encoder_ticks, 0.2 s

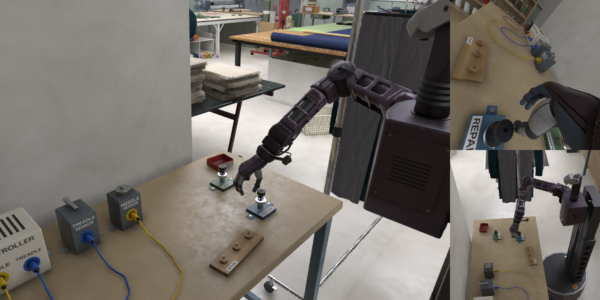R joints 101 31 -132 105 -120 20 -138, 487 -32 75, 0 0 -100, 59 81 0, 29, tips 13 22 103, 20 63 105, 5 64 106, -8 34 55, -18 33 50. Torso joints 716. Base. Camera -49 740 667, 57 -69 -44, -76 -64 2
3195,2403,551,3247,681,2274,481,29,13,22,103,20,63,105,5,64,106,-8,34,55,-18,33,50,716,0,0,2048

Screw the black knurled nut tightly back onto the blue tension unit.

3210,2419,527,3249,700,2253,456,35,11,16,104,20,63,105,5,64,106,-8,34,55,-17,33,49,716,0,0,2048
